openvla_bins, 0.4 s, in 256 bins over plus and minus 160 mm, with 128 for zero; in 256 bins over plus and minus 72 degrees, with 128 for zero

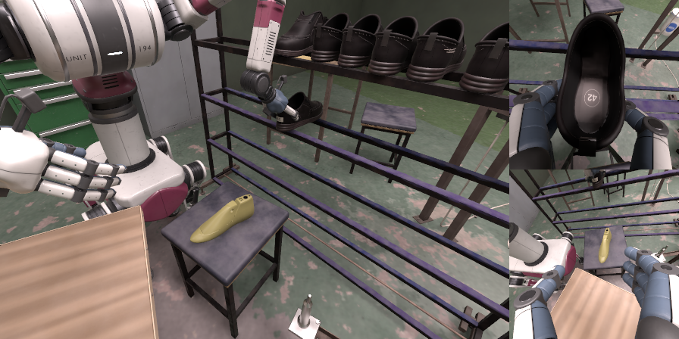R -282 -6 424, 38 9 92, 80 46 -37, 90, tips 0 -55 145, 23 53 147, 0 53 147, -23 53 147. L 129 -212 945, 55 26 80, 68 42 -60, 62, tips 0 37 144, 23 -44 147, 0 -43 147, -23 -40 147. Camera 1120, -1 -81 -59

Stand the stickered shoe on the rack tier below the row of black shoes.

128 128 128 128 128 128 184 128 128 128 128 128 128 128 128 128 128 128 128 128 131 131 129 128 128 96 128 128 128 128 128 128 128 128 128 128 128 128
